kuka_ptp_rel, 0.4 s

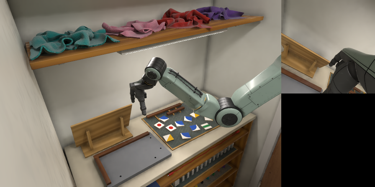R joints -53 35 95 -29 -102 42, 541 472 288, 2 6 -100, 100 -2 2, 76, tips 20 -10 148, 20 117 150, 8 53 90, -13 48 80. Torso joints 739. Camera -152 783 769, 79 -38 -48, -46 -89 -6

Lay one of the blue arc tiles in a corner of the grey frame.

PTP_REL {A1 14.05, A2 -0.25, A3 -1.84, A4 20.43, A5 5.72, A6 8.94}
GRIP(52.0)
SET_thumb({thumb_x 0.3, thumb_y 13.6, thumb_z 0.3})
SET_index({index_x 0.1, index_y -14.1, index_z -1.8})
